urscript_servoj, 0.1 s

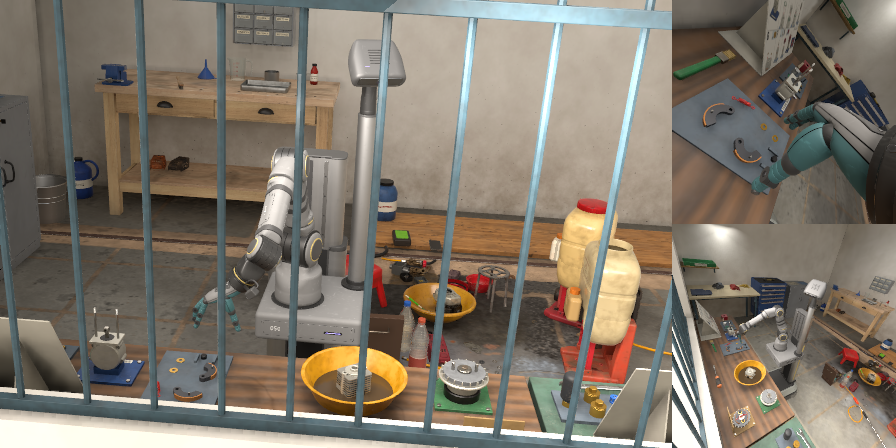R joints 23 11 18 109 -45 67 109, 435 -141 944, 0 0 -100, -4 -100 0, 81, tips 13 -10 103, 18 89 104, 3 90 105. Torso joints 484. Base. Camera 1966 224 1796, -93 -6 -35, -9 99 5
servoj([0.3944, 0.1926, 0.3226, 1.9043, -0.7808, 1.1617, 1.8954])
rq_move(0)
set_thumb([0.013, -0.010, 0.103])
set_index([0.018, 0.089, 0.104])
set_middle([0.003, 0.090, 0.105])
set_torso([0.484])
set_base([0.000, 0.000, 0.0000])

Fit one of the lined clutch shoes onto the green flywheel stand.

servoj([0.3940, 0.2091, 0.3167, 1.9243, -0.7991, 1.1311, 1.9167])
rq_move(19)
set_thumb([0.013, -0.002, 0.104])
set_index([0.018, 0.081, 0.105])
set_middle([0.003, 0.081, 0.105])
set_base([0.000, 0.000, 0.0001])
